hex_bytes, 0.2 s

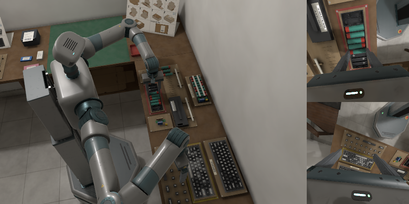R 59 1141 485, 0 100 0, -37 0 93, 128. L -49 1359 1102, 0 100 0, -98 0 -18, 63. Base. Camera 2191, -3 80 60, 100 4 0

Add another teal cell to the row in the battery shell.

8008008008008008000007F87FC7FF7F77FA801678800800800
